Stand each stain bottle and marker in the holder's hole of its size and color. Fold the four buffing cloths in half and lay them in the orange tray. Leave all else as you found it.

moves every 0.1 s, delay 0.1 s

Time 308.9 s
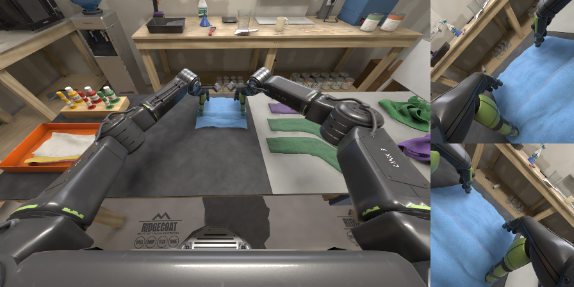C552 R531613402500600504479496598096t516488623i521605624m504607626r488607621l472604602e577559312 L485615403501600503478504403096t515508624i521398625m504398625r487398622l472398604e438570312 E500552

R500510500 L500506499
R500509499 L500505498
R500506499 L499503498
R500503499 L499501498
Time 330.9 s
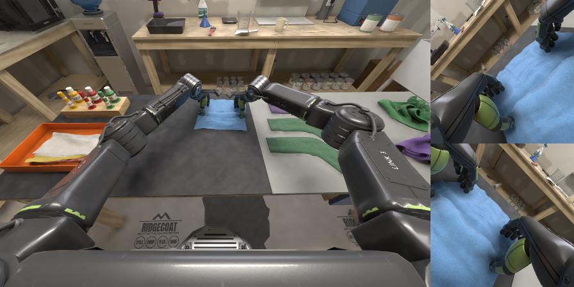C552 R530618399500600503479497598063t515508624i521586625m504586625r488586621l472588609e580561312 L486618401500600503479503402061t515490624i521415626m504415625r487414621l472412610e438573312 E500552

Lt501494501
R500501500t502508500
Lt501495501
hold
Rt500502500i500491500m500490500r500490500l500490500 Lt501499500i500509500m500510500r500510500l500508500
R500501499t500501500i500488500m500488500r500488500l500488500 L499502499501500499500t500502499i500512500m500512500r500512500l500510500
R500501498501500500500t500499500i500488500m500488500r500488500l500490500 L499502497502500499500i500512500m500512500r500512500l500509499
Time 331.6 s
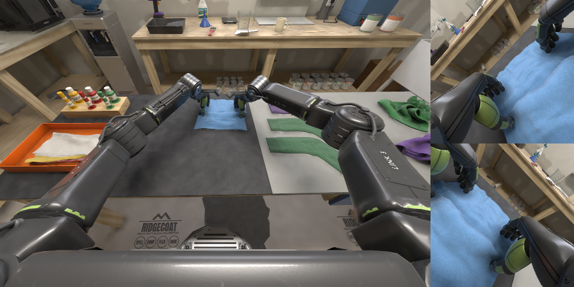C552 R530618399500600503479497598057t515509624i521581626m504581626r488581622l472582610e580561312 L486618401500600503479503402056t515490625i521419626m504420625r487419622l472417610e438573312 E500552

R501501496502500500500t500505500i501500500m500500499r500496500l500497500 L499502495t500499500i500501500m501500500r500505500l500506499
R501501494503500500500t500512499i500499499m500501499r500498500l500498500 L498502494502500500500t501490499i500502499m500501499r500504500l500506500
R501501493503500500500t500508500i500497500m500497500r500498500l500497500 L498502493503500500500t501483499i500506499m500503499r500504500l500505500
R501501493503500500500t500503500i500498500m500499500r500496500l500496500 L498502492503500500500t502478497i499511498m500506499
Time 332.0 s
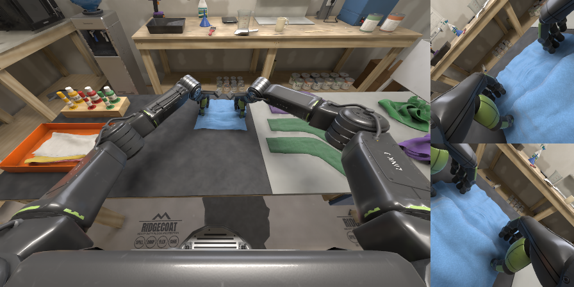C552 R530618397500600506479494598047t515514624i521575625m504576625r488573622l472575609e582561311 L485618400500600506479505402045t515486624i521426625m504426625r487428622l472426609e435574311 E500552

R501501495503500500500t501509500i500494500m500496500r500495500l500495500 L498501494503500500500t502480497i499510498m500506499r500503500l500503500
R501501496t500505500i500498500r499500500l501500500 L499501495t501484496i500509498m500507499r500505500l500505500
R501501496501500500500t500505500r500502500 L499500496502500500500t501490498i500507499m500507499r500507500l500507500e494500499
Rt500504500i500499500r500497500l500497500 Li500506500m500506500r500506500l500506500
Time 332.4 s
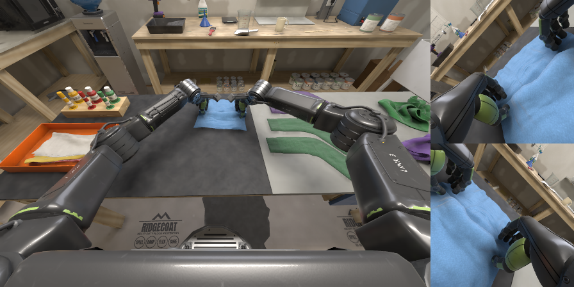C552 R531618395500600509479492597037t515519624i521570625m504571625r487570622l472572610e585561310 L485619397500600509479508403013t516464621i521439623m504434624r487434622l472431609e431576310 E500552

Rt501511498i500494499m500498500r500495500l500495500 L500498498t500499500i500503500m500504500r500505500l500505500
Rt501518496i500490498m500496499r500495500 Lt499504502i500502501m500503501r500505500l500505500
Rt500502500i500502500m500500501r500503500l500504500 Lt499506502i500501501r500505500l500505500
Rt499494502i500506501r500505500 Lt499506503i500500501
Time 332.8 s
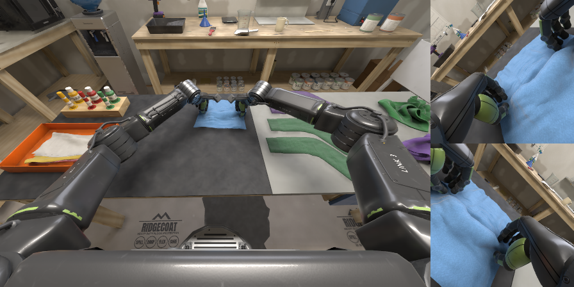C552 R531618395500600509479491597020t516531622i521563624m504569624r487566622l473568610e586561309 L485619397500600510479509403008t516463621i521442624m504439624r487441622l472439609e430576309 E500552

Rr500505500 Lm500502501r500503500l501504500
Rt499491502m500501500 Lt499504501r500503500
Rt500492501 Lt499503501i500501500m500502500l500503500
Rt500492501 Lr500502500
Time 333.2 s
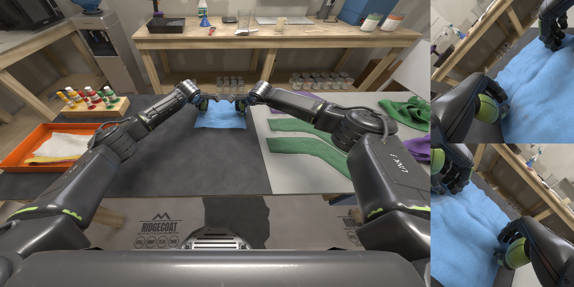C552 R531618395500600509479491597029t515527624i521571625m504571626r487571622l472573610e586561309 L485618397500600510479509403009t516465623i521442625m504441625r487445622l473443609e430576309 E500552

Rt500491501 Lt500503501
Lr500501500
Rt500492501 Lt500504501m500501500r500501500l500501500
Rt500492501
hold
Rt500485500i500507500m500507500r500507500l500507500 Lt499505501i500499501m500499500r500499500l500499500
R500500498t500484500 L499499499t499509501i501492501m500493500r500491501l499491501
R500499498t500484499 L499497499t499515502i501484501m500485501r500485500l499484501
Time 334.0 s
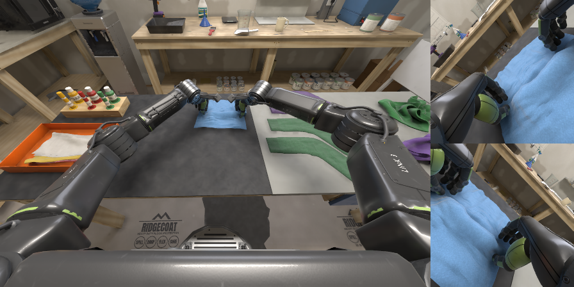C552 R531618395500600509479491597040t515519624i521574625m504574626r487575622l472577610e586561309 L485618397500600510479509403010t516466623i521442625m504441625r487446622l472444609e430576309 E500552

R500497498t500488499 L500494499t499517501i500482500m500484500r501481500l501477500
R500494498 L500492499499500500500t500515501m500487500r501487499
R500490498499500500500t500501500 L501489498t500508500r500489500
R500488498498499500500t500508501 L501489497499500500500t500502500i500498500
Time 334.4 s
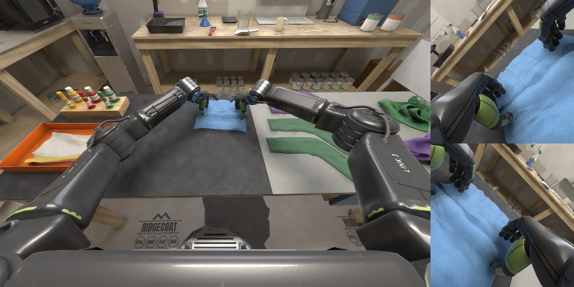C552 R531616395500600509479491597057t515506624i521578625m504578625r487578622l472580610e586561309 L485616397500600508479508403045t515484624i521423625m504424625r488427622l472421610e430575309 E500552

R499489498498498500500t500509501 L502489496498500500500
R499490498498497500500t500507501 L502490496498500500500
R499491498t500504500 L502491496498500500500
R499492498499498500500 L502493496
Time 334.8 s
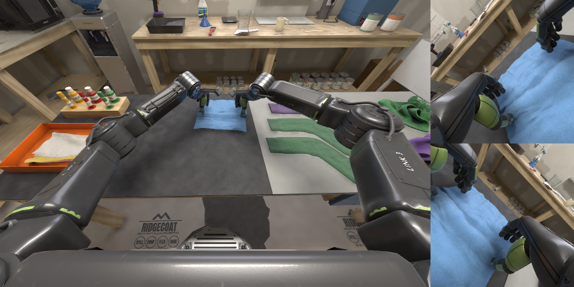C552 R531612394499600506476494597048t515515625i521578625m504578625r487578622l472580610e586558309 L486612396500600506479506402047t515484624i521422625m504422625r487422622l473420610e430573310 E500552

R500495498 L502495497
R500497498 L501497498
hold
hold
R500500499499500500500t500496500i500504500m500503500r500503500l500504500 L499500499499500499500t500497500i500503500m500503500r500503500l500502500
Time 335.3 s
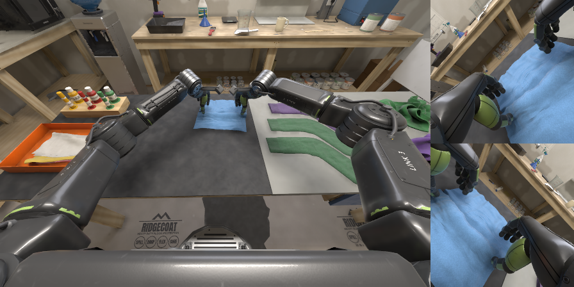C552 R530611394499600505475495597047t515516624i521578625m504578625r487578622l472580610e586557309 L486611395500600505479505402047t515484624i521422626m504422625r487422622l473420610e431572311 E500552

R499501499498501500500t500488500i500512500m500511500r500511500l501509500 L499501499498500500500t500494500m500502500l500503500
R498503498498502500500i500511500m500511500 L500503499497500500500t500497500m500503500
R498504498497502499500 L500504499497500500500t501492499i500504499
R498506498497502499500l500503499 L499506499496500500500t500501500i500501500
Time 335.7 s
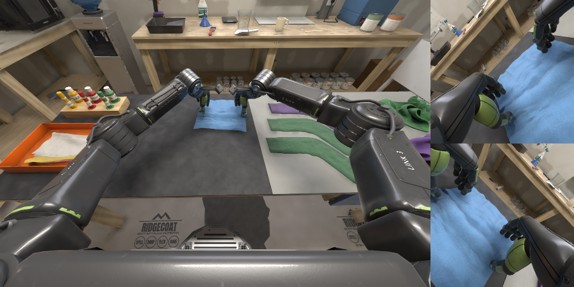C552 R530611394499600503476497597065t515507625i521587626m504587626r487587622l473589609e585557310 L487612395500600502479502402041t515480624i521425626m504424625r487425622l473423610e432572311 E500552

R498507498497502500500 L499507499496500500500
R500509498498502500500 L499508500
R499508499499501500500 L500509499499500500500i500499500
R499507499 L500507499499500500500
